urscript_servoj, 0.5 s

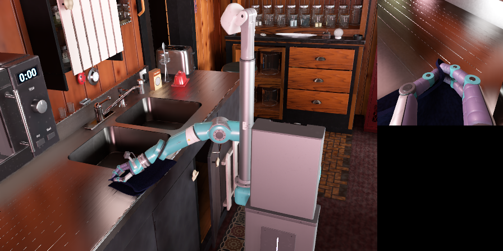R joints -106 76 42 90 23 -36, -217 668 950, -56 72 -42, 70 68 24, 0, tips 0 -5 120, 10 6 122, -10 7 122. Torso joints 582. Camera -1278 -195 1839, 81 38 -45, 40 -91 -7
servoj([-1.8540, 1.3309, 0.7414, 1.5649, 0.3948, -0.6222])
rq_move(255)
set_thumb([0.000, -0.005, 0.120])
set_index([0.010, 0.006, 0.122])
set_middle([-0.010, 0.007, 0.122])
set_torso([0.582])

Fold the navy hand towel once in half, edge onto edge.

servoj([-1.8538, 1.3754, 0.6701, 1.5507, 0.3790, -0.5920])
set_thumb([0.000, 0.004, 0.115])
set_index([0.010, -0.001, 0.119])
set_middle([-0.010, -0.001, 0.119])
